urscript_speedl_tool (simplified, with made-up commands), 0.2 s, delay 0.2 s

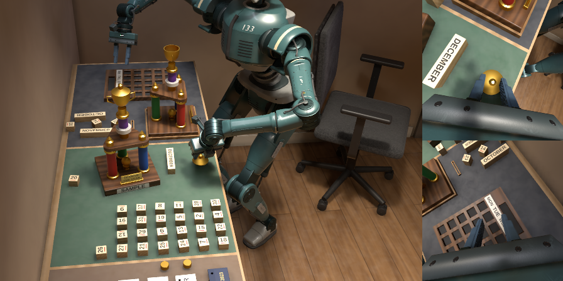R -336 1066 1948, -9 88 -46, -98 1 19, 38. L 9 1167 1460, -19 87 46, 93 0 38, 31. Base. Camera 1202, 2 60 80, 100 -4 0

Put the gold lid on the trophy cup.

right: speedl(in_tool([0.000, 0.000, 0.000, 0.00, 0.00, 0.00]), a=5)
right: rq_move(166)
left: speedl(in_tool([0.000, 0.000, 0.000, 0.00, 0.00, 0.00]), a=5)
left: rq_move(254)
set_base([0.000, 0.000, 0.00])
